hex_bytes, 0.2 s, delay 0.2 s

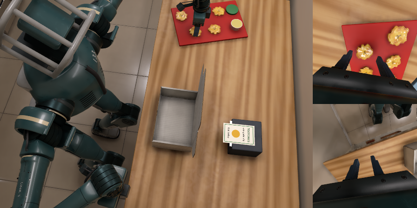R -119 928 120, 1 100 0, 28 0 96, 35. L 180 1049 850, 0 100 1, 13 0 99, 71. Base. Camera 1098, 0 91 41, 100 0 0

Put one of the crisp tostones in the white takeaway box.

800800800800800800AF37FF8008408008008005F6800800800
